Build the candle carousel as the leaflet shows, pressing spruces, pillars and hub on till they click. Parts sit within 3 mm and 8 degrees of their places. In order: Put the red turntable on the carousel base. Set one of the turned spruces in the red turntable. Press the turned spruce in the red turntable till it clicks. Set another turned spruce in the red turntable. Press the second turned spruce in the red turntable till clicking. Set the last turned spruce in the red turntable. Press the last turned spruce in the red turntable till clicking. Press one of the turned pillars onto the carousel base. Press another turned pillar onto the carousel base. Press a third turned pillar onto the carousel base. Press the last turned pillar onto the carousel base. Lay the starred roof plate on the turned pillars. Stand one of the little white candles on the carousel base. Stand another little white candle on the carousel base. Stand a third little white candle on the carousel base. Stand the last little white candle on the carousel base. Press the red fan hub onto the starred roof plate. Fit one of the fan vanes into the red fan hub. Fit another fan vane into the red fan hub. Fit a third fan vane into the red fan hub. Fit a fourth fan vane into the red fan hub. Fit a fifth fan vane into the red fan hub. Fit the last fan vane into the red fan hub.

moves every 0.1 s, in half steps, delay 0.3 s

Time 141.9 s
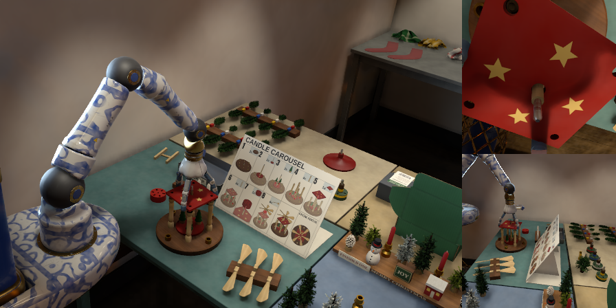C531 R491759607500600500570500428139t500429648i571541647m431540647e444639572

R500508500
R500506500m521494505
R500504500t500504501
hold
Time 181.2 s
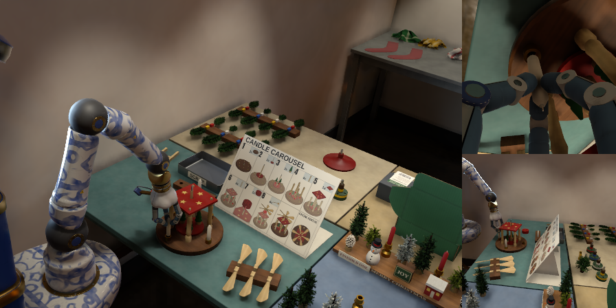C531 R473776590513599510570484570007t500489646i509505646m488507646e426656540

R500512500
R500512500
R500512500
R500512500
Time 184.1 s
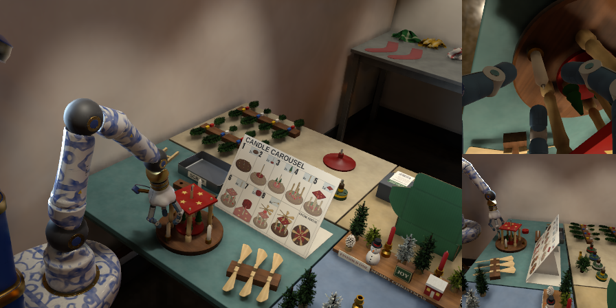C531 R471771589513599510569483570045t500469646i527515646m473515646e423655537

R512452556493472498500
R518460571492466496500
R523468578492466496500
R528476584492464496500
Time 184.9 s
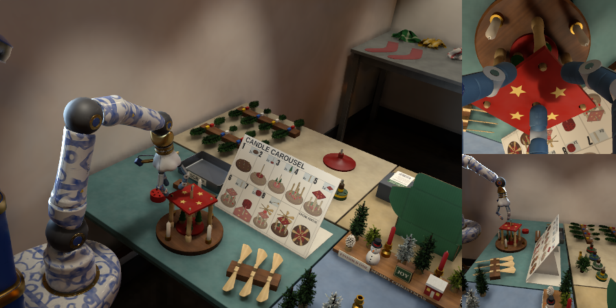C531 R474751609514599506537489592045t500469646i527515646m473515646e425656542

R530502585492464496500
R532508586492464496500
R532514583492466496500
R531520582493466498500
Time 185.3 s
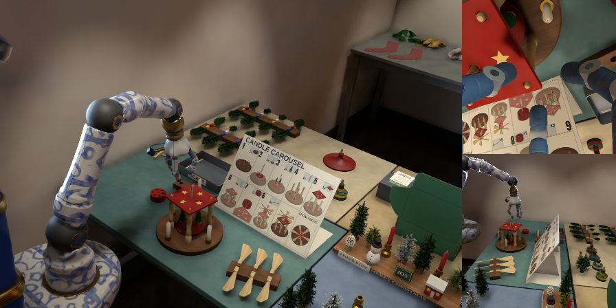C531 R481749627515599504511495599045t500469646i527515646m473515646e435663556

R530528580493464498500
R529538576492464496500
R528548571492466496500
R524556559495472496500
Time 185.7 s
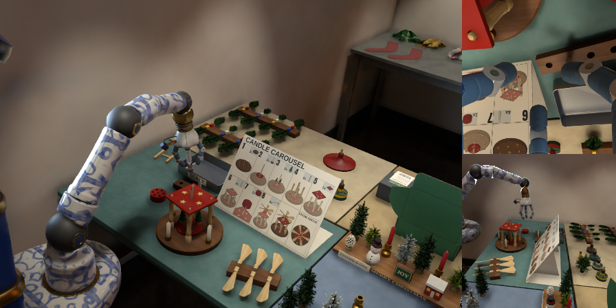C531 R488752646516599501484502599045t500469646i527515646m473515646e444676572

R519562546498478497500
R511556529499486498500
R505546516
R503534508502498499500
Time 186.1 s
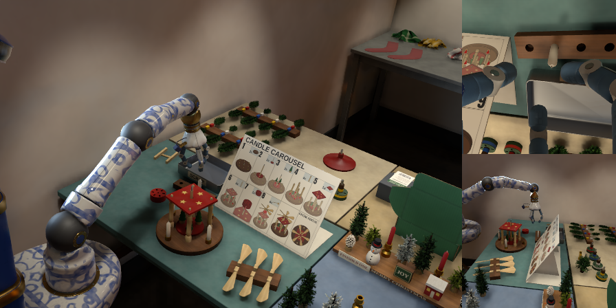C531 R494763661517598499460508591045t500469646i527515646m473515646e450695587

R502520503
R500512500
R500504500500500500500
hold
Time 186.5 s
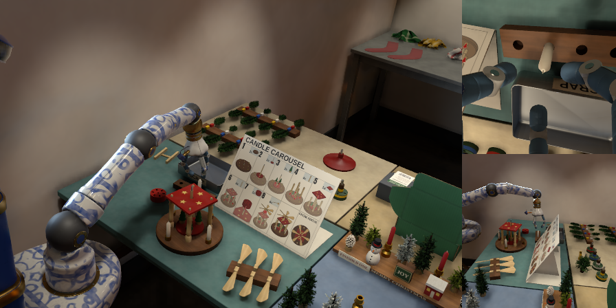C531 R495773665518598499455509589045t500469646i527515646m473515646e451704591

hold
hold
R500508500t500504500i496498500m504499500
R500518500
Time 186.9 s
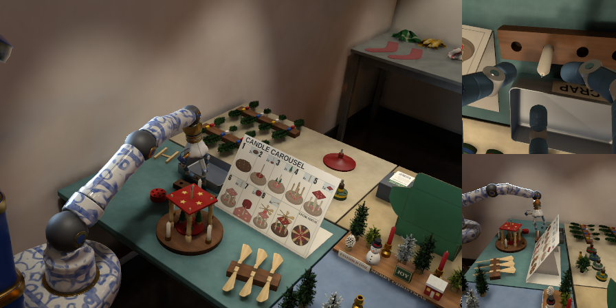C531 R495775665518598499454509588045t500469646i527515646m473515646e451704592

R503528500t500504500m504498500
R503532500t500504500i496498500m503498500
R500530500t500504500i496498500m503498500
R500524500t500504500i496498500m503498500
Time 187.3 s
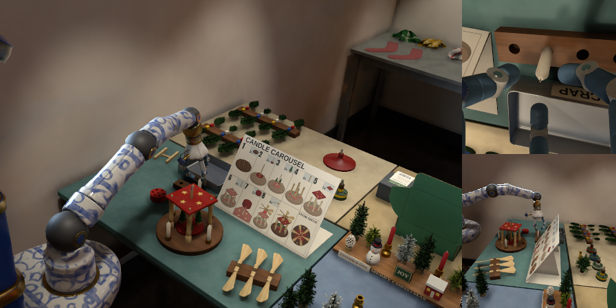C531 R495778665518598499454509588039t500473646i524514646m476514646e451705592

R500516500t500504500i496498500m503498500
R500510500t500504500i496498500m503498500
R502506499t500504500i496498500m503498500
R502502499t500504500i496498500m503498500
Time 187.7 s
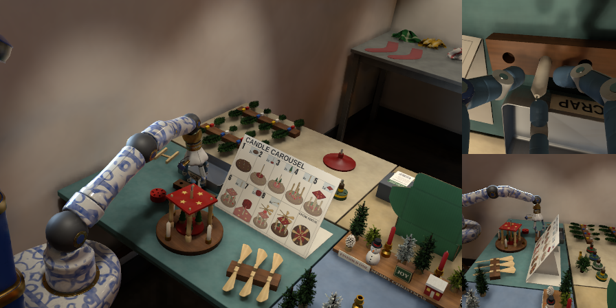C531 R496784665518598499454509588029t500478646i519511646m480512646e452707592

Rt500504500i496497500m503498500
Rt500504500i496497500m504498500
Rt500504500i496497500
Rt500504500i496498500m504498500
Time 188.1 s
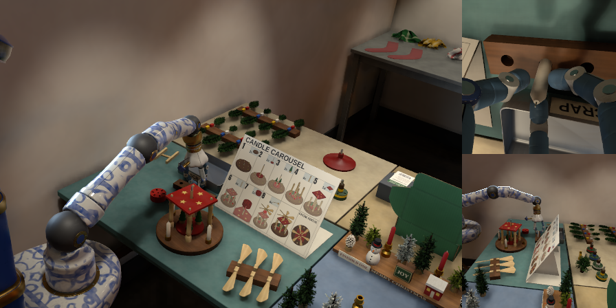C531 R496785665518598499454509588020t500483646i515509646m483510646e452708592

Rt500504500i496498500m504498500
Rt500502499i495497498m504498498
Rt500510495i486492491m513492492
R500498500t500517489i477487482m522487484
R500490500t500520488i475486480m524486482
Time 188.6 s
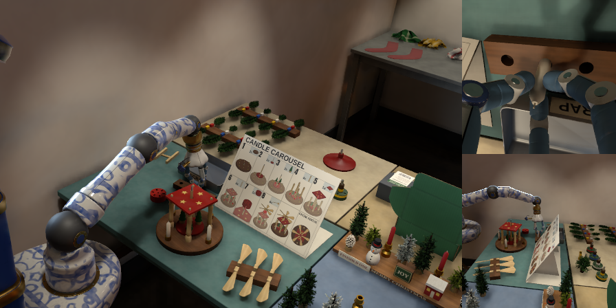C531 R496785665518598499454509588012t500487647i511507647m486508647e452707592

R500478500i476486482
R500464497500502500500t500518489
R502456496500506500500i477486482
R506460491501518502500
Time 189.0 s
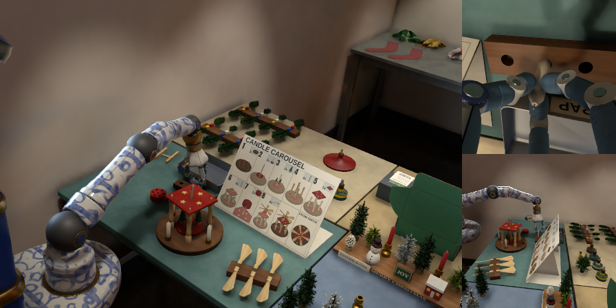C531 R496784665518598499454509588007t500489645i509505645m488507645e452707592

R508468487504528505500
R508474484504534505500
R507482482504536505500
R506486485504536505500
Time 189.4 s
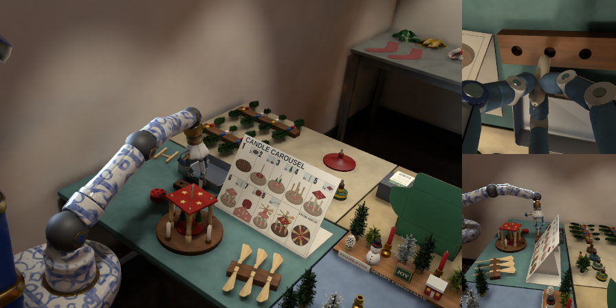C531 R496776664518598498460509591007t500489645i509505645m488507645e451705591

R508486484502536503500
R510488483502536503500
R509488481502534506500
R509488481501534504500
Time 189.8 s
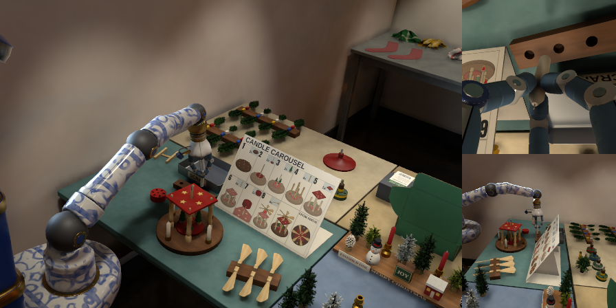C531 R498771661514599497485505599007t500489645i509505645m488507645e453703590

R509490481502536503500
R509490481502536503500
R510492480501536504500
R510492480500536503500
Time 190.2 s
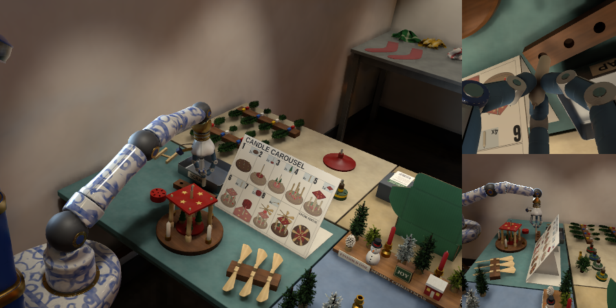C531 R500769657510599496509504600007t500489645i509505645m488507645e454703589

R510492480500534503500
R509492478500534503500
R510494480500536503500
R509494481500536503500
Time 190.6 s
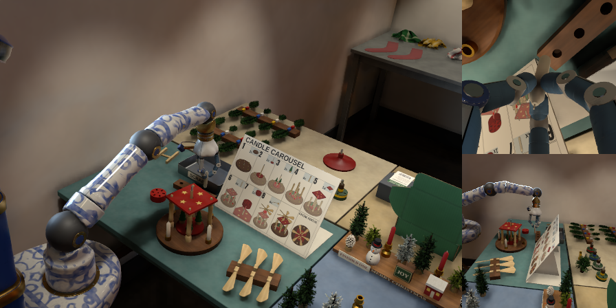C531 R502767653506600494539503592007t500489645i509505645m488507645e455701587

R507494480500536503500
R509494478500536503500
R510494480497536502500
R510496480497534502500
